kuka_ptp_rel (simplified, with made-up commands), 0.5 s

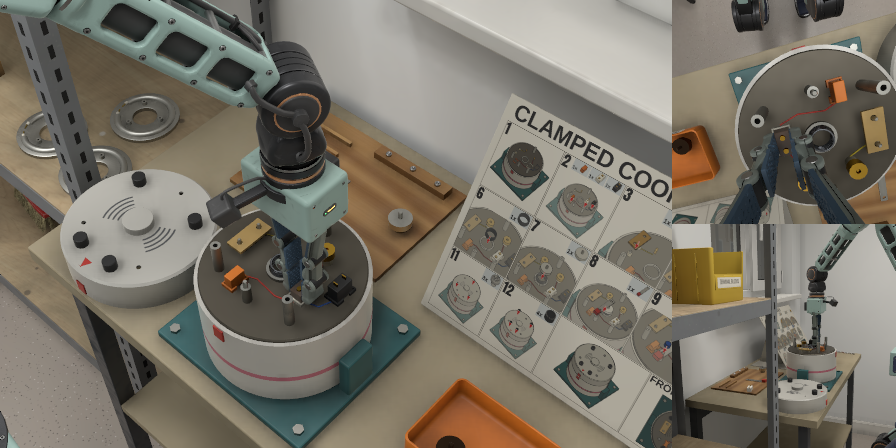R joints -22 22 -34 117 17 45 -29, 445 -53 883, 0 0 -100, -12 99 0, 16. Torso joints 288. Base. Camera 43 -602 1754, 42 51 -75, 76 -65 -2

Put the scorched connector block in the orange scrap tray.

PTP_REL {A1 -0.56, A2 -3.38, A3 -1.58, A4 -2.58, A5 -3.26, A6 5.31, A7 1.79}
GRIP(0.0)
